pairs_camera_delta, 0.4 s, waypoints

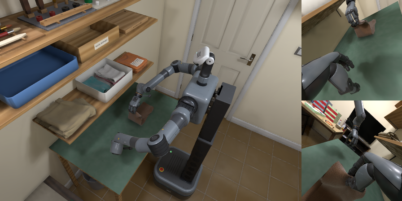R -143 100 1607, -19 82 54, -45 41 -79, 4, tips 17 27 124, 23 46 123, 6 48 125, -13 48 121. L -234 355 1385, -6 70 71, 28 70 -66, 50, tips 17 -13 124, 27 -80 125, 6 -80 125, -16 -80 121. Base. Camera 1365, 7 -70 -71

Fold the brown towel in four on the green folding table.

R: position x=+24 y=-29 z=+28 rotation rx=-4.9 ry=-2.6 rz=+1.6 grip=-4 thumb thumb_x=+4 thumb_y=+35 thumb_z=-14 index index_x=-1 index_y=-17 index_z=-9 middle middle_x=+0 middle_y=-10 middle_z=-6 ring ring_x=+0 ring_y=+0 ring_z=+0 | L: position x=+0 y=+0 z=+0 grip=+1 thumb thumb_x=+0 thumb_y=+0 thumb_z=+0 index index_x=+0 index_y=+0 index_z=+0 middle middle_x=+0 middle_y=+0 middle_z=+0 ring ring_x=+0 ring_y=+0 ring_z=+0
